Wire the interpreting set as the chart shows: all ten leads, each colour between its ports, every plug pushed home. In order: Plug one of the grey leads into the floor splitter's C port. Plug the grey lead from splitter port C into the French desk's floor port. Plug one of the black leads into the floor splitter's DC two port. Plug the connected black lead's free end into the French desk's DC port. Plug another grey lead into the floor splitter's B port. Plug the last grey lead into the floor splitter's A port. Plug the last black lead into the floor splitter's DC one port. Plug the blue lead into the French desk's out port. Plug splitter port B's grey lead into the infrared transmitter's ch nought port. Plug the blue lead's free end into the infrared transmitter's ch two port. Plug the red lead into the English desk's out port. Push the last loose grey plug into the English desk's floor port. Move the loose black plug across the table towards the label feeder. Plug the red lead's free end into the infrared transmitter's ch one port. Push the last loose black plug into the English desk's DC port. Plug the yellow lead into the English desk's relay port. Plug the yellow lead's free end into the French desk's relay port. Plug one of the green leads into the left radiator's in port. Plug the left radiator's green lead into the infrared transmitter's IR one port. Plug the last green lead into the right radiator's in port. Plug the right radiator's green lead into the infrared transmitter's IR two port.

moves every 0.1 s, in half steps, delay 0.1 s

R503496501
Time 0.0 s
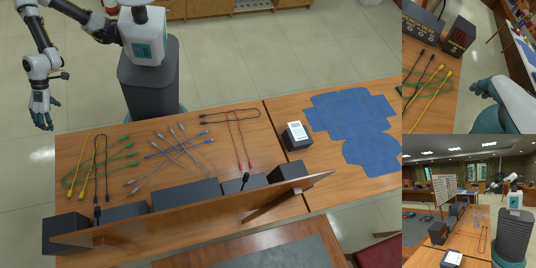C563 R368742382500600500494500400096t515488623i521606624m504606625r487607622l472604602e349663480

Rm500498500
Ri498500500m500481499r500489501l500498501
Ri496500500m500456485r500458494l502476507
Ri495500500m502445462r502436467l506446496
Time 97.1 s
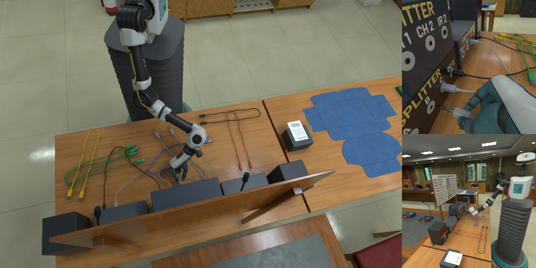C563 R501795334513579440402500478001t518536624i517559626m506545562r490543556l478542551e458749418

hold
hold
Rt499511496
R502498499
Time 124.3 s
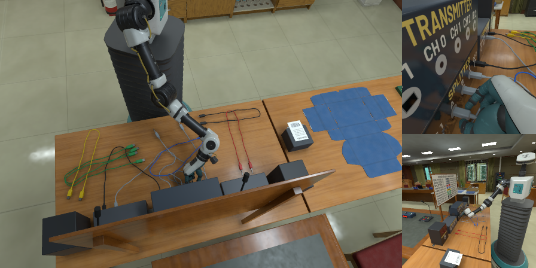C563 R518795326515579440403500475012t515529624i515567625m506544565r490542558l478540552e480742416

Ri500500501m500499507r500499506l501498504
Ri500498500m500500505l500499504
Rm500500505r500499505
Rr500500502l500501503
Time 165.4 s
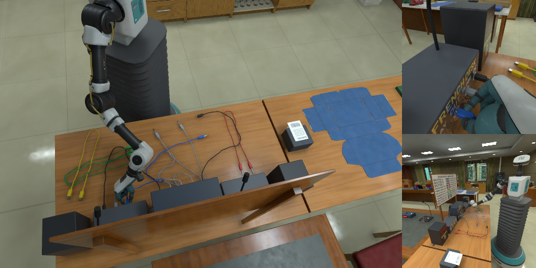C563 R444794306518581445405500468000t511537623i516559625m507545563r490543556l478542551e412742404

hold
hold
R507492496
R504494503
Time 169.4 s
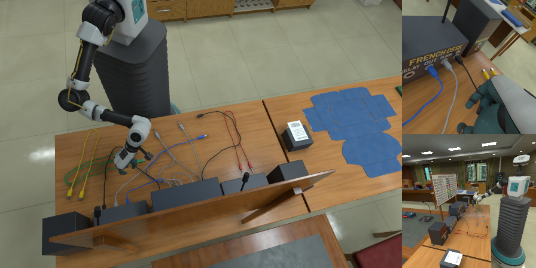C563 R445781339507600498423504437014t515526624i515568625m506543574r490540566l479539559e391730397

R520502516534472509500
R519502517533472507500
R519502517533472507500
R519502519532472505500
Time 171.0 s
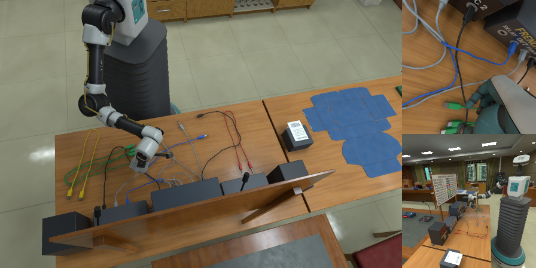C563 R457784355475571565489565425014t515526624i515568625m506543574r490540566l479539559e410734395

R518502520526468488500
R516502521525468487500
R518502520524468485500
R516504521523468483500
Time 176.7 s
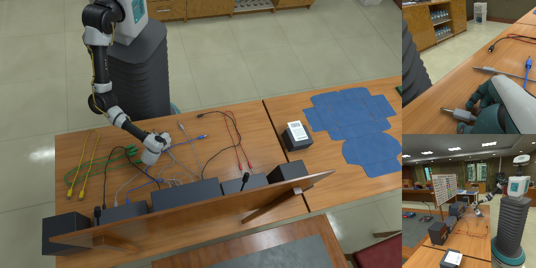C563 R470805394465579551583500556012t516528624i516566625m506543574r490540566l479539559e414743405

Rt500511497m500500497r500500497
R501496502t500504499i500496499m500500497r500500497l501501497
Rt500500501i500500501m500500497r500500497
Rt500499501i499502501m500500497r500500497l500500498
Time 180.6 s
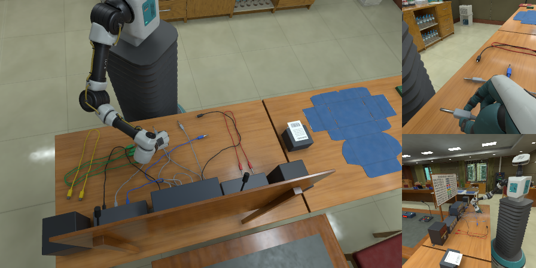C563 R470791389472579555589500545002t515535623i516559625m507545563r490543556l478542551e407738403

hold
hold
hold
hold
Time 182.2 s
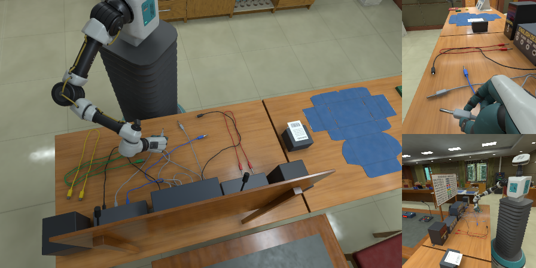C563 R477785382512579561598500480002t515535623i516559625m507545563r490543556l478542551e385719397

R515484485500544500500t502512496i502488496
R516484484500546500500
R517486486498546501500
R516486487498546501500
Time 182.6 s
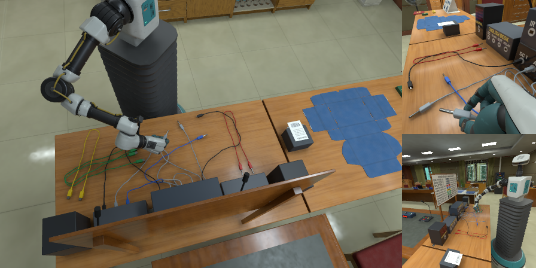C563 R481782378530579553586501450002t515535623i516559625m507545563r490543556l478542551e380710395

R516484491499542498500t502515495i503485494
R516484491501538497500t502518493i503482492
R517486493502538499500t503521492i504479491
R518486490500540500500t503524490i504476489
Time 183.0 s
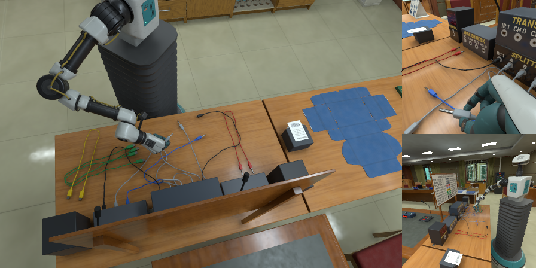C563 R484780376542579546573500432001t515535623i519558625m507545563r490543556l478542551e377712400

R518484490500542500500t504528487i502472486
R517484489499542498500t507527487
R518484488499544498500t511527488
R518484488498544501500
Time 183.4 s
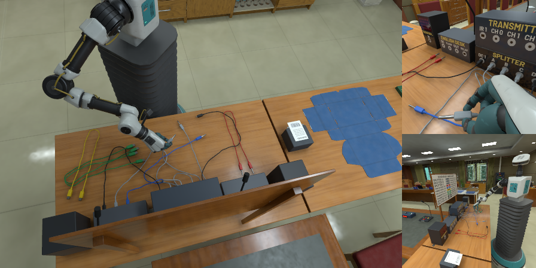C563 R487777373553578533553500415000t511536623i517558625m507545563r490543556l478542551e376724410

R520484487498546501500
R518484488500546500500t508523490i504478490
R521486488500546500500t505517494i502485494m500500499r500500499
R521484488500544500500t503520492i503482492
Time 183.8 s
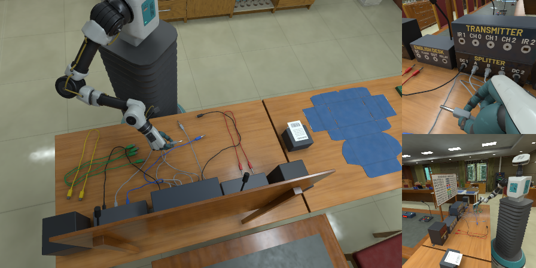C563 R491774370560578514522500402002t519535624i516558625m507545562r490543556l478542551e382739422

R521486488500544500500t501517494i503485494
R521484488498544501500i503484494
R522486490498544501500t500516494
R522484490500544500500t500520492i503481492
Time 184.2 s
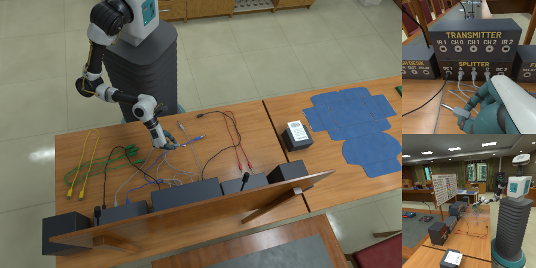C563 R494772367562578498497500400002t518535624i516559625m507545562r490543555l478542551e398752435

R521486488500544500500t501523491i504478490
R523484488500546500500t502525489i505475488m500500501
R523486488501546502500t503528487i506472486
R524484489500546500500t502525489i505475488
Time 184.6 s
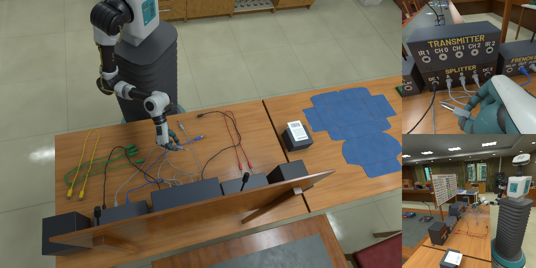C563 R498769363558578478464501407001t517536623i516559625m507545563r490543555l478542551e417759444

R521484488498544501500t502527487i505472486
R521484488498544501500t502526488i505473487
R523484488500544500500t500518493i503481492m500500499
R523484488500546500500t500510496i501488495
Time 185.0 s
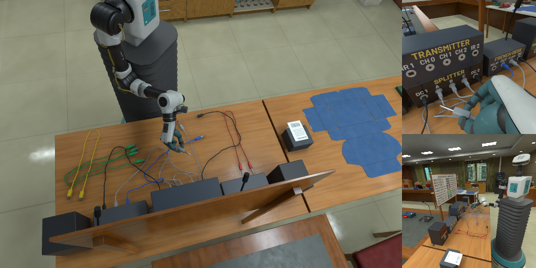C563 R501767361551578464442500419001t517536623i516559625m507545563r490543555l478542551e435759448

R523484488500544500500
R523482488500544500500
R523484488500544500500i502488496m500500501
R523484488500544500500
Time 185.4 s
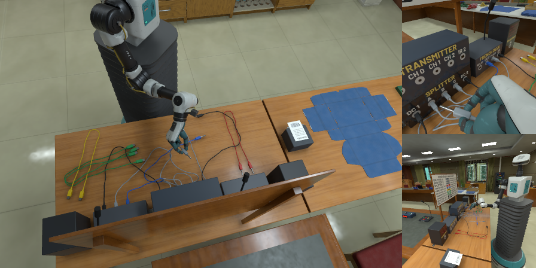C563 R505765357538578451421500439002t516535623i516559625m507545562r490543555l478542551e450756445

R523484488501544502500
R524482485501546502500
R526486477500544500500
R527496462500540500500
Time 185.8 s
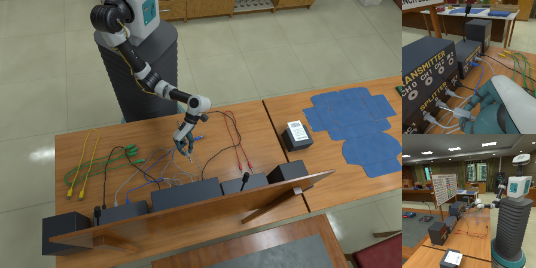C563 R509762354522579442407500464002t516535623i516559625m507545563r490543555l478542551e464749439

R528506446500532500500
R522516436500520500500
R518522438t501514496i503484494
R512520448t501517494i503481492
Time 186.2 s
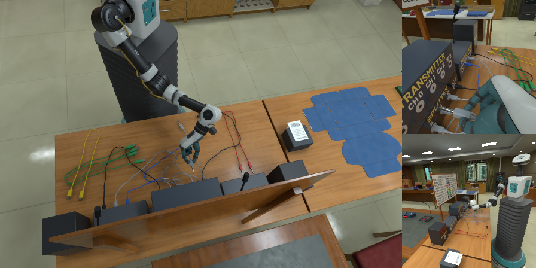C563 R513766342513578439402500479002t516535623i516559625m507545563r490543555l478542551e472740428

R509514463t502520492i504478490
R506506481t503523491i505476489
hold
Rt502515495i503484494m500500499
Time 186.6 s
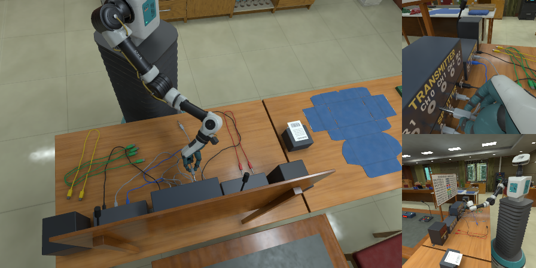C563 R515768337513578439402500479001t515536623i516558625m507545563r490543555l478542551e474737424

Rt501511497i502488496
hold
hold
hold
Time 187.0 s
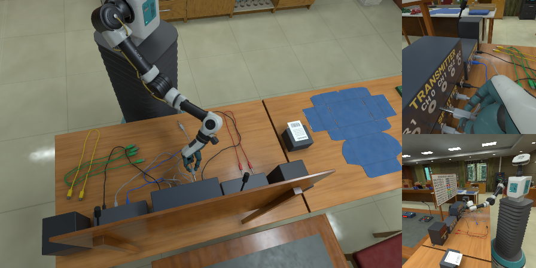C563 R515768337513578439402500478002t515535624i516559625m507545562r490543555l478542551e474737424

R497494504
hold
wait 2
R502496492503500501500
R504494482508500502500
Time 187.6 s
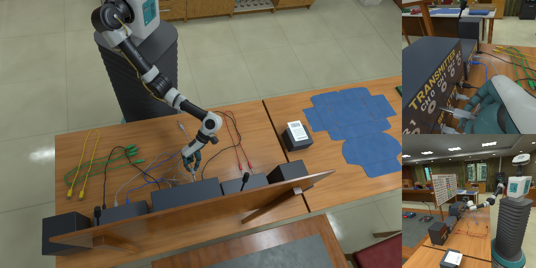C563 R514768337513579440402500478002t515535624i516559625m507545562r490543555l478542551e474737424

R504494477508500502500
R502496483
R502496487
R504494491
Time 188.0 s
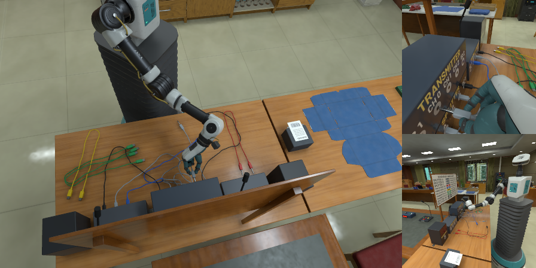C563 R515768333512581443402500478002t515535624i516559625m507545562r490543555l478542551e477733420

R502494495
R500496500
hold
hold
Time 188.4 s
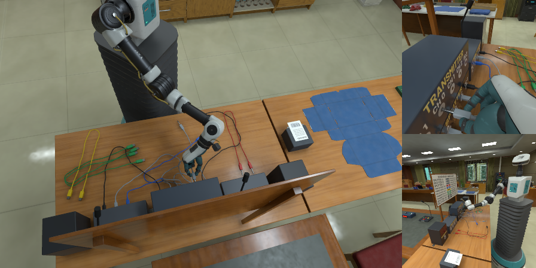C563 R516768331512581443402500478002t515535624i516559625m507545562r490543555l478542551e477732420

hold
R503494496t503515495i503485495m500500501
R506494490i503485494
R508492486t503517494i503483494
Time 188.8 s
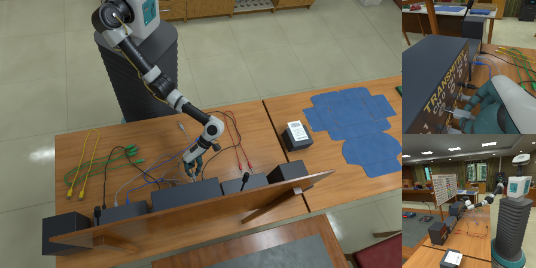C563 R516768330512581443402500479002t515535624i517559625m507545563r490543555l478542551e478730419

R508494486
R509492484t503520492i503480491
R512492480t504523491i504475489
R510494481t505526489i504471486
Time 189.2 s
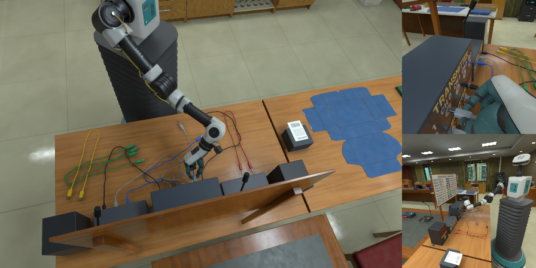C563 R517767328511582443402499479001t513537623i516560625m507545563r490543555l478542551e480726417

R509492479499498498500t506529486i505468483
R511494474t509532484i508465480
R512494473t509533483i508463479
R510494476t508533483i508464480
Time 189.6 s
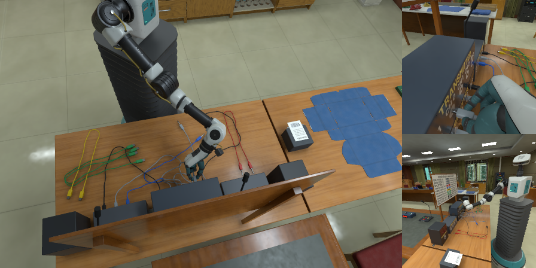C563 R518767326512582443402500479000t512538623i516560625m507545563r490543555l478542551e482721414

R508494486
hold
hold
R504494500
R502494504
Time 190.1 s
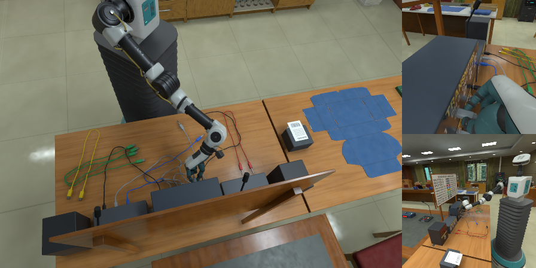C563 R518767325512582444402499479000t511538623i516560625m507545563r490543555l478542551e483721414

R500496509
R498496513
hold
hold
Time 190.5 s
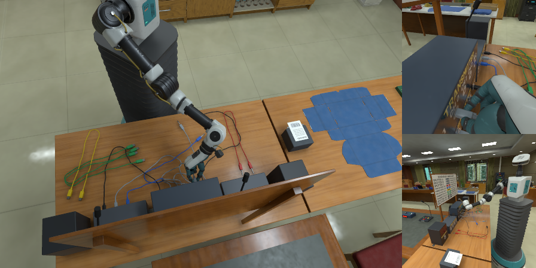C563 R518767325513581443402500478000t513537623i516559625m507545563r490543555l478542551e481724415

hold
Rt505526488i506472487
Rt501509497i501490497
Rt500499500i500501500
Rt500497500i500503500
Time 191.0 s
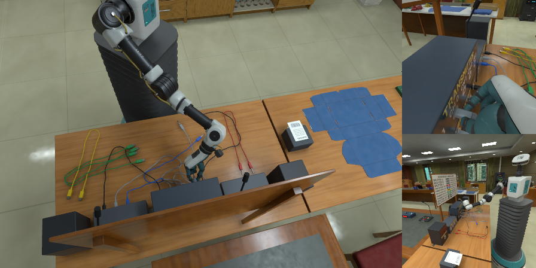C563 R518767325513581443402500478002t513536624i515561626m507545563r490543555l478542551e481725415

Rt500495500i500504500
Rt501490500i500507499m500498503r500498504l500498504
Rt501492500i499507499m500499503r500499503l500499503
Rt501495501i499503500m500499507r500498507l501498506
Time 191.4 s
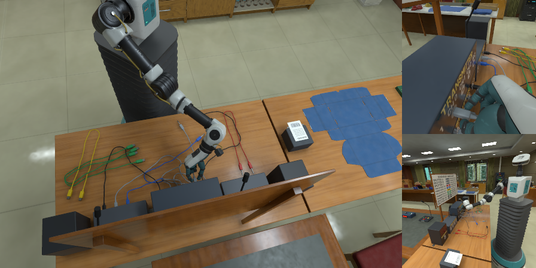C563 R518767326513581443402500478013t514528624i515568625m507544565r490541558l478540553e481725415

Rt501499501m500500506r500499504l501500503
Rm499500506l500500503
Rt501500500m499500505r500500502l500500502
Ri500499500m500500502r500500502
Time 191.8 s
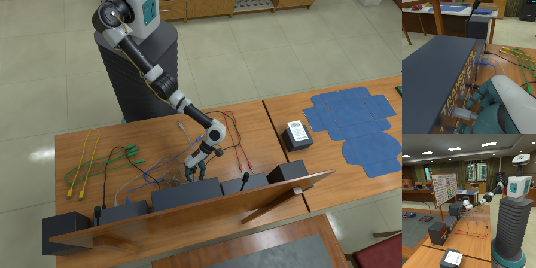C563 R518767326513581443402500478015t515526624i515569626m506544571r490540562l478540557e481725415

Rm500500502r500500502
Rr500500502l500500501
R498486508r500500502
R495470516
